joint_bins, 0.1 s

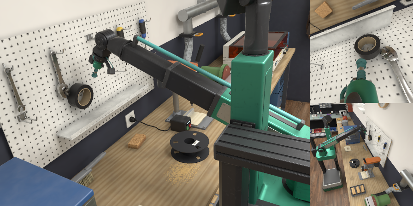R joints -91 113 169 174 -1 -81 6, 34 859 488, 0 54 -84, -100 6 4, 40. Torso joints 685. Camera -778 -4 880, 74 51 -43, 53 -84 -10

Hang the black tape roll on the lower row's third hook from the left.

128 128 130 130 128 125 119 255 128
